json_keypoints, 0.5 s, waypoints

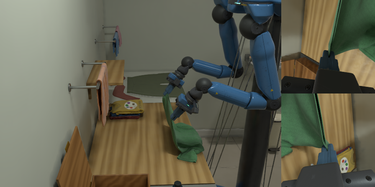R 394 -146 249, 58 17 -80, 81 1 59, 3. L 392 154 248, 58 -17 -80, -81 0 -59, 3. Base. Camera 602 1425 901, -3 -92 -38, -100 4 -1
{"right": {"points": [325.4, -166.8, 344.4, 385.4, -145.9, 242.0, 403.6, -145.7, 255.1]}, "left": {"points": [323.1, 174.3, 343.8, 383.4, 153.6, 241.5, 401.6, 153.6, 254.8]}, "base": [0.0, 0.0, 0.000]}

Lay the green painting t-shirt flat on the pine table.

{"right": {"points": [469.6, -174.5, 211.0, 521.0, -153.6, 104.0, 539.5, -153.8, 115.1]}, "left": {"points": [471.3, 169.1, 211.8, 522.6, 147.9, 105.0, 540.1, 147.7, 115.3]}, "base": [0.2, 0.0, 0.000]}
